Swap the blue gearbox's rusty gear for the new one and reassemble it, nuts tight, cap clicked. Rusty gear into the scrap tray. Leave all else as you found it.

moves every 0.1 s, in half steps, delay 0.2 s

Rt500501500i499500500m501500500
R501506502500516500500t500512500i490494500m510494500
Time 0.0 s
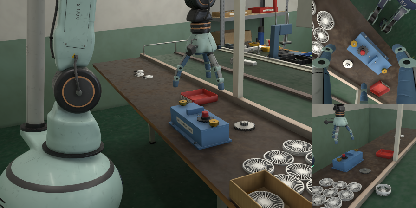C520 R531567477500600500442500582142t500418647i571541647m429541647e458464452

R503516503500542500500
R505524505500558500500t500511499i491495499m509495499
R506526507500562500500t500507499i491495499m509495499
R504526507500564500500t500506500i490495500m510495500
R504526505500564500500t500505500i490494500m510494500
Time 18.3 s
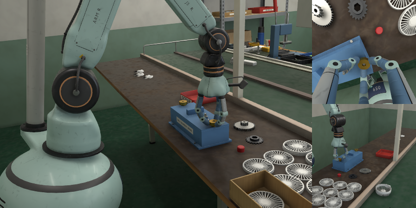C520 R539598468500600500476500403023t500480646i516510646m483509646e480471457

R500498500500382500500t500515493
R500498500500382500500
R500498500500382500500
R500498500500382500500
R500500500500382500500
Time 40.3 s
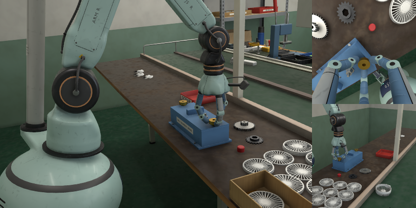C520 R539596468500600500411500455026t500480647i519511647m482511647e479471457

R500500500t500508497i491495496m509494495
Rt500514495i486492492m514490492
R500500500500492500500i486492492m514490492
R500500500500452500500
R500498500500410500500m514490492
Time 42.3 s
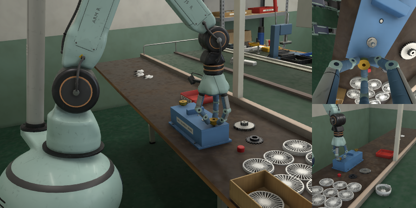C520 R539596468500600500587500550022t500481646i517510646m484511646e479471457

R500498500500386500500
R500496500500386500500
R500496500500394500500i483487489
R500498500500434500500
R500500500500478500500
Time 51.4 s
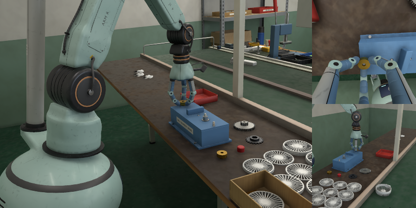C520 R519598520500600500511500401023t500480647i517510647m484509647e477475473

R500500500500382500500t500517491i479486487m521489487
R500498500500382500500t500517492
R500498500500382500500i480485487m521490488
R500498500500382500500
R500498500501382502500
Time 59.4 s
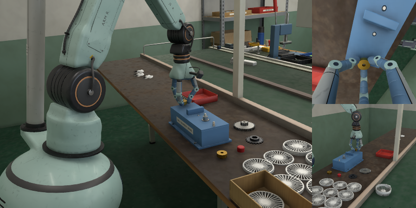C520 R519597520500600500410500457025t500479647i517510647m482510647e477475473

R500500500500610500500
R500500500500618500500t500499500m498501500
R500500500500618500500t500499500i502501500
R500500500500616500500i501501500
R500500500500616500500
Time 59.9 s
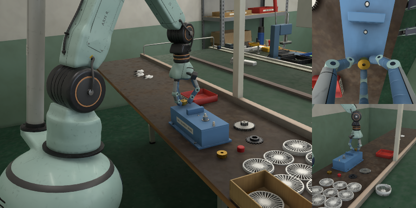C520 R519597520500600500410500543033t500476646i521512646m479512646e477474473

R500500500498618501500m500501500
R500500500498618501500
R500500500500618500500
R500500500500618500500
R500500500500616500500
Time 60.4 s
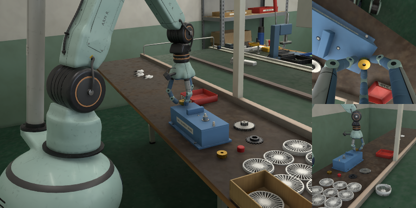C520 R519597520500600500487500599034t500475646i522512646m478513646e477475473

R500500500500618500500
R500500500500618500500
R500500500500616500500
R500500500500618500500
R500500500500618500500
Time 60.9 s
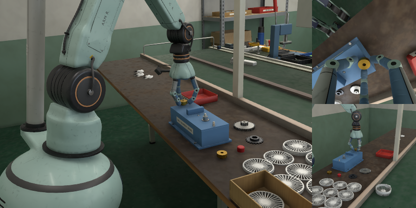C520 R519597520500600500583500556034t500475646i522512646m478513646e477475473

R500500500500618500500
R500500500500618500500
R500500500500618500500
R500500500499618498500
R500500500499618498500
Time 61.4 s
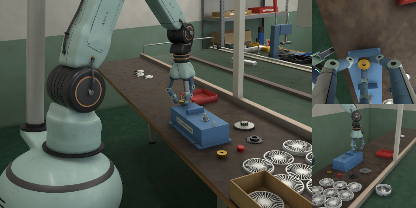C520 R519597520500600500587500451034t500475646i522512646m478513646e477475473

R498500501500618500500
R500500500500618500500t500504500i496498500m504497500
R500500500500618500500
R500500500500610500500t500504500
R500500500500570500500t500504500i496498500m504498500
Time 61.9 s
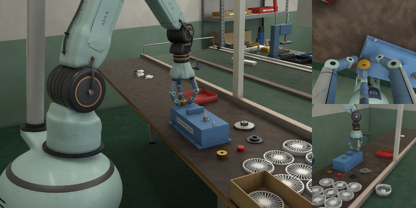C520 R519597520500600500484500401029t500478646i520511646m481511647e477475473

Rt500499500i500501500m504498500
Rt500502499i495498498m504497498
Rt500509496i488494494m512493494
R500500500500492500500t500512495i485492492m514491491
R500500500500452500500m514492493
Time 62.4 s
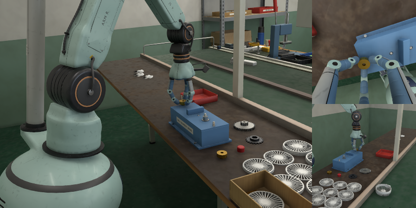C520 R519597520500600500455500411025t500479646i519510646m483510647e477475473

R500500500500406500500t500510496
R500498500500386500500i486493493m515492492
R500498500500382500500t500512495i484492492m517491491
R498500501500382500500t500513493i482490490m519490489
R498500501500382500500t500514493i481490489m520489488
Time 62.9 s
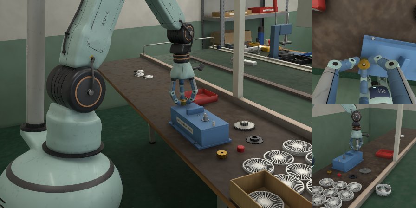C520 R519597520500600500532500405023t500480646i517510646m483509646e477475473

R499498498500382500500i481490490
R499498498500382500500t500513494
R500498500500382500500
R500498500501382502500
R500498500501380502500
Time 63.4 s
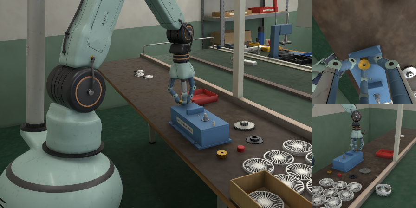C520 R519597520500600500597500475023t500481645i518510646m484510646e477474473

R500498500500382500500
R499498498500382500500
R500498500500384500500
R500498500500382500500
R500498500500382500500
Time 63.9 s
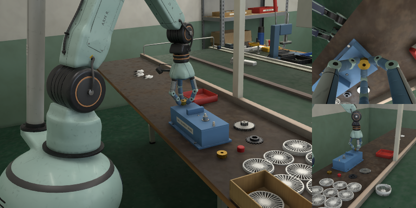C520 R519597520500600500556500583023t500481645i517509646m483510646e477474473

R500498500500382500500
R500498500500382500500
R500498500500382500500
R500498500500382500500m520490489
R500498500500380500500
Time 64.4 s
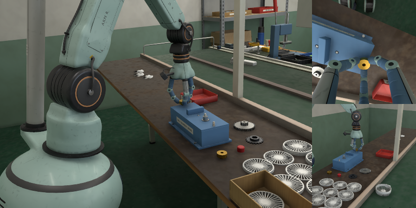C520 R519597520500600500451500587023t500481645i517509646m483509646e477474473

R500498500500382500500
R500498500500384500500
R500498500500382500500t500510496i486493493m516493492
R500498500500380500500t500504499i495497498m505497498
R498500501500398500500t500499500i501500500m499500500
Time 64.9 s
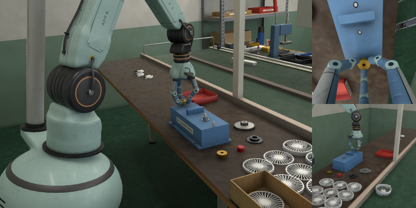C520 R519597520500600500400500495023t500481646i517509646m483510646e477474473

R498500501500480500500t500497500i503501500m497501500
R500500500500568500500i502501500m498502500
R500500500500610500500m498501500
R500500500500618500500
R500500500500618500500m498501500
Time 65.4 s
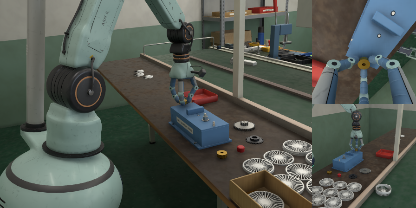C520 R519597520500600500401500488029t500477646i520510646m481511647e477474473

R500500500500618500500
R500500500500618500500t500499500i501501500
R500500500500618500500t500498500
R500500500500618500500i502502500
R500500500500620500500
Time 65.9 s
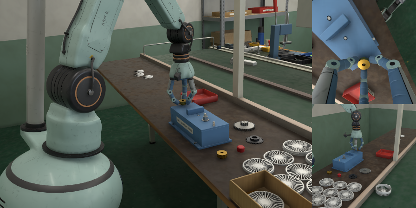C520 R519597520500600500455500589032t500476646i521511646m479512647e477474472

R500500500500618500500t500499501
R500500500500616500500m499500500
R500500500501618502500
R500500500501620502500
R500500500500618500500
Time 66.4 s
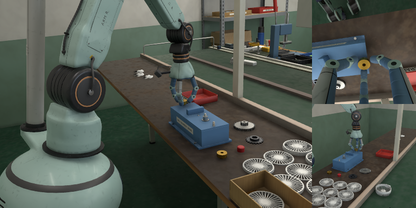C520 R519597520500600500560500580035t500475647i522513646m478512647e477474473

R500500500500618500500
R500500500500618500500
R500500500500618500500
R500500500500616500500
R499500498500616500500
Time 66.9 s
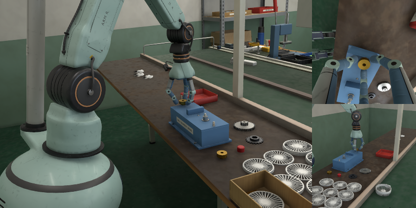C520 R519597520500600500600500493035t500475647i522513646m478512647e477474473

R499500498500618500500
R500500500500618500500
R500500500500618500500
R500500500500616500500t500506500i496498500m505498500
R500500500500618500500
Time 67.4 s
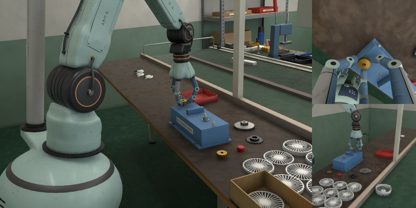C520 R519597520500600500528500404035t500475647i522513646m478512647e477474473

R500500500500612500500t500506500m505498500
R500500500500568500500t500501499i496498500m505497500
R500500500498524501500i501500500m505497500
Rt500505498i496498499m504497498
Rt500512496i490494495m510493494
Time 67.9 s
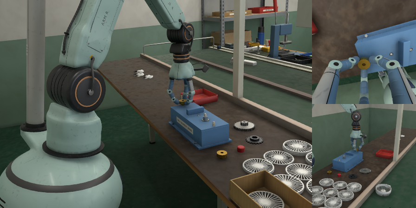C520 R519597520500600500455500411026t500478647i519511647m483511647e477474473

R500500500499492498500t500510497i490495496m508494495
R500500500500450500500t500511496i489493495m510493494
R500500500500406500500t500512495i488492494m513491493
R500500500500388500500t500513494i487490492m515490491
R500498500500382500500t500515493i485489491m517489490
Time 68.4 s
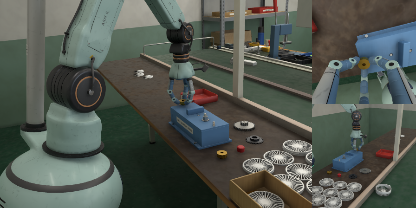C520 R519597520500600500489500401023t500480647i517511646m484510647e477474473

R500498500500382500500t500516493i483488490m518488489
R500498500500380500500t500517492i483487489m519487488
R500498500501382502500
R500498500501382502500
R500498500500384500500
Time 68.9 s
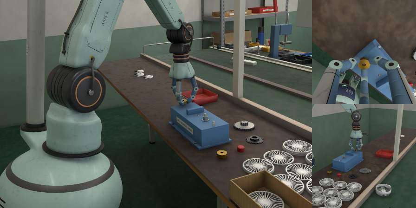C520 R519597520500600500584500446022t500481647i517511646m484510646e477474473

R498498501500382500500
R498498501500382500500
R498498501500382500500
R498498501500382500500
R498498501500384500500
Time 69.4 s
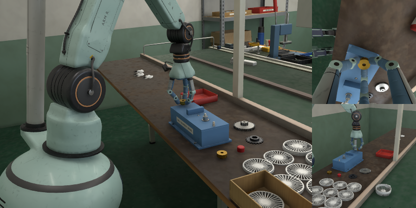C520 R519597520500600500586500551022t500481646i517511646m484510646e477474473

R498498499500380500500
R498498499500382500500
R500498500500382500500
R499498498500382500500
R498498499500382500500
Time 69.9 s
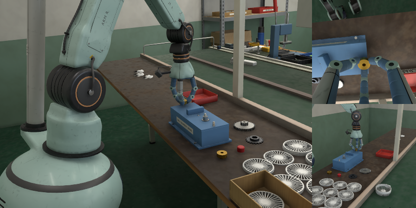C520 R519597520500600500493500600022t500481647i517511646m484510646e477474473

R498498499498382501500
R499498498498382501500i484486490
R499498498500382500500
R499498498500382500500
R499498498500382500500t500512495i488489493m515490492
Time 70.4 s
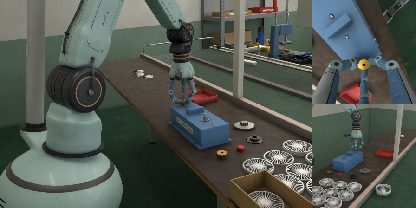C520 R519597520500600500412500548022t500481647i517511646m484510646e477474473

R499498498500382500500t500504498i496496498m505496497
R499498498500398500500t500499500i501501500m499501500
R500500500500480500500t500497500i503502500m497502500
R500500500500568500500t500496500i504502500m497503500
R500500500500610500500i503502500
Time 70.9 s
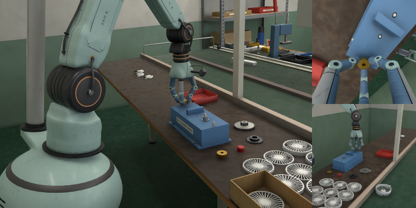C520 R519596520500600500410500456026t500479647i518511646m482510647e477474472

R500500500500618500500i501500500m498501500
R500500500500618500500m498501500
R500500500500618500500i501500500m498500500
R500500500500618500500
R500500500500618500500
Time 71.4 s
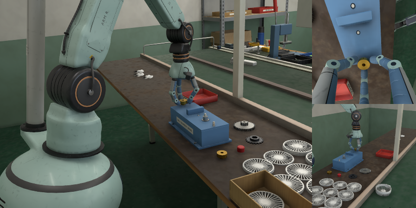C520 R519596520500600500421500562033t500475647i521513646m479513647e477474472

R500500500500618500500t500499500
R500500500500618500500
R500500500500618500500
R500500500500618500500
R500500500502618499500
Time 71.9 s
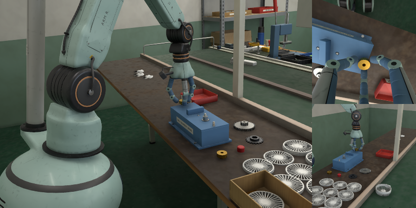C520 R519596520500600500508500600035t500474647i522513646m478513647e477474472

R500500500502618499500
R500500500500618500500
R500500500500618500500
R500500500500618500500
R500500500500616500500
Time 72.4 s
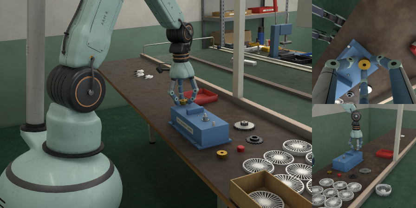C520 R519596520500600500593500536035t500474647i522513646m478513647e477474473

R500500500500618500500
R500500500502620499500
R500500500502618499500
R500500500500616500500
R500500500500618500500
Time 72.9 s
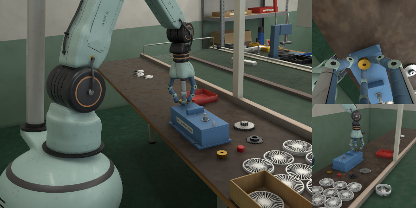C520 R519596520500600500574500433035t500474647i522513646m478513647e477474472

R500500500500618500500t500506500i497498501m504497500
R500500500500618500500
R500500500500610500500t500506500m504497500
R500500500500568500500t500501500i495497500m505498500
R500500500500526500500t500500499i495497499m505498500
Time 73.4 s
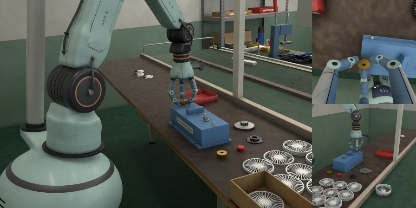C520 R519596520500600500474500403028t500478647i520512647m481511647e477474472

Rt500502499i498499499m501499499
R500500500t500510497i492495496m508495496
R500500500500490500500t500516494i485491492m515490491
R500500500500452500500t500519491i479488487m521487487
R500500500500410500500t500515493i483489490m517489490
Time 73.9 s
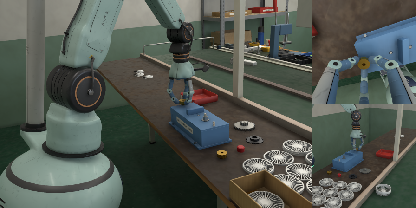C520 R519596520500600500455500411024t500480647i518510647m483510647e477474472

R500498500500390500500t500513494i486490492m515490492
R500498500500386500500t500515493i484489491m517489490
R500498500500386500500t500516492i482487489m519488489
R500498500500386500500t500517492m520487488
R500498500500386500500
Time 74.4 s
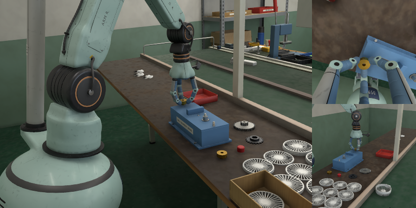C520 R519597520500600500540500408022t500481647i516511646m483510646e477474473

R500498500500384500500
R500498500500386500500
R498498501500386500500
R498498501500386500500
R500498500500386500500
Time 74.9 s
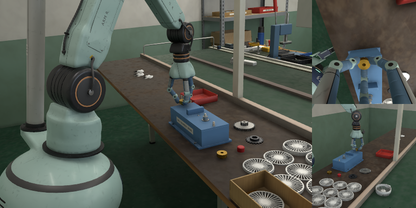C520 R519596520500600500600500503022t500481647i516511646m483510646e477474473

R500498500500384500500
R498498501500386500500
R498498501500386500500i483486489
R500498500500386500500
R500498500500386500500
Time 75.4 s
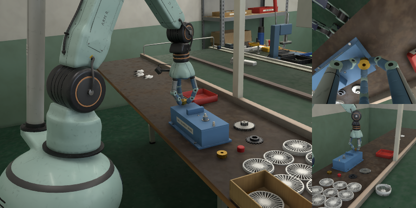C520 R519596520500600500554500584022t500481647i516511646m484510646e476474472

R500498500500386500500
R499498498498386501500
R498496499498394501500
R498498501500432500500
hold
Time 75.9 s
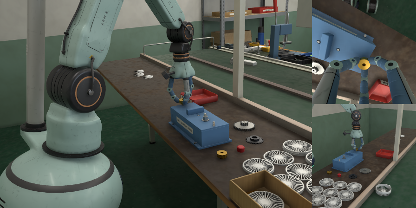C520 R519596520500600500453500588022t500481647i517510646m484510646e476474472

R499500498500496500500t500515493i485488491m516488490
Rt500512494i488490493m513489492
hold
R500498500t500515493i485488491m516488490
R500490500t500517492i484487490m518487489
